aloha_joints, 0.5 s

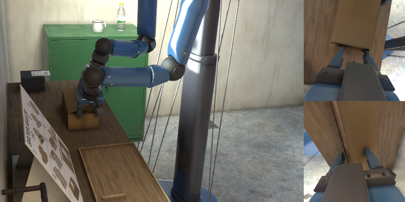R joints -28 -10 113 -11 -88 -53, 406 -90 88, 32 -6 -95, 93 -16 32, 67. L joints -2 8 88 31 -98 -92, 463 86 74, -9 -51 -86, -99 15 1, 60. Torso joints 783. Base. Camera 943 1462 708, -45 -81 -37, -88 47 6
[-0.041, 0.131, 1.533, 0.542, -1.719, -1.614, 0.64, -0.495, -0.174, 1.973, -0.200, -1.542, -0.925, 0.71, 0.783, 0.000, 0.000, 0.000]

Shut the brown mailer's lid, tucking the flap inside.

[-0.051, 0.121, 1.520, 0.526, -1.682, -1.621, 0.64, -0.512, -0.193, 1.920, -0.198, -1.483, -0.899, 0.70, 0.782, 0.000, 0.000, 0.000]
